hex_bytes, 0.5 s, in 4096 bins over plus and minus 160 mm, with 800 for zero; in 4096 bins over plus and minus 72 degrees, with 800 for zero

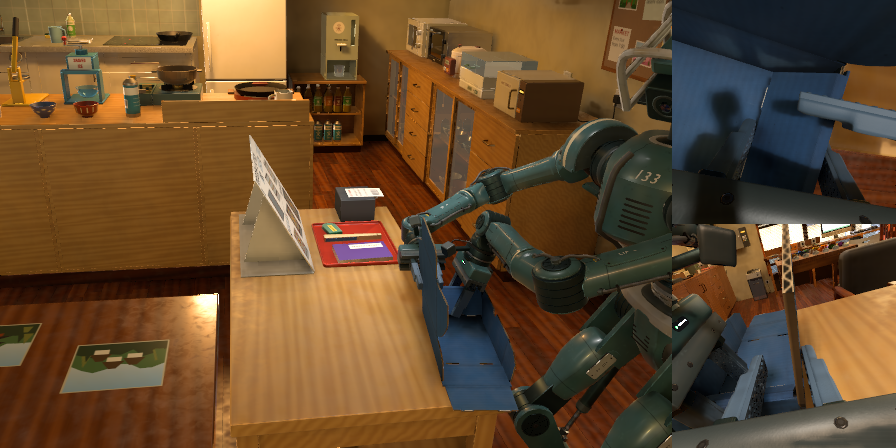R 233 681 1242, 8 20 -98, -100 0 -8, 36. L 291 733 1238, -34 94 -3, -9 0 100, 56. Base. Camera 847, 1 40 92, 100 -3 0

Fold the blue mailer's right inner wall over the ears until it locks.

800800800800800800ACB7F18288FD8008008007DA800800800
